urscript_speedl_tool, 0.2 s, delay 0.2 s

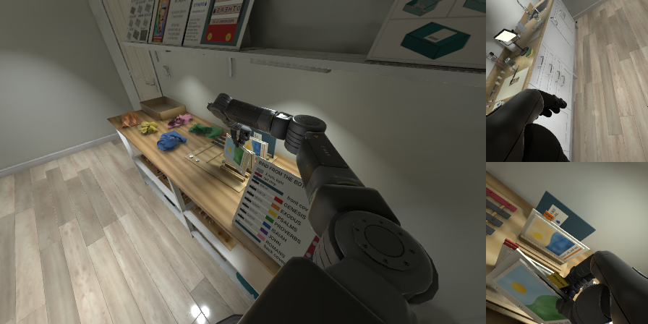R -20 414 651, -5 100 -8, 70 9 70, 0, tips 16 39 124, 23 54 125, 7 53 125, -10 42 56, -22 42 51. L -473 278 -139, 0 100 0, 96 0 -29, 96, tips 15 12 123, 21 -106 124, 4 -106 125, -13 -107 122, -28 -104 102. Base. Head -43 39. Camera 621, 0 62 78, 100 0 0

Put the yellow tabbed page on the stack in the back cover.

speedl(in_tool([-0.087, -0.010, -0.040, 0.41, 0.51, 0.28]), a=5) # right
rq_move(255) # right
set_thumb([0.000, 0.000, 0.000]) # right
set_index([0.000, 0.000, 0.000]) # right
set_middle([0.000, 0.000, 0.000]) # right
set_ring([0.000, 0.000, 0.000]) # right
set_little([0.000, 0.000, 0.000]) # right
speedl(in_tool([0.000, 0.000, 0.000, 0.00, 0.00, 0.00]), a=5) # left
rq_move(0) # left
set_thumb([0.000, 0.000, 0.000]) # left
set_index([0.000, 0.000, 0.000]) # left
set_middle([0.000, 0.000, 0.000]) # left
set_ring([0.000, 0.000, 0.000]) # left
set_little([0.000, 0.000, 0.000]) # left
set_base([0.000, 0.000, 0.00])
set_head([0.00, 0.00])
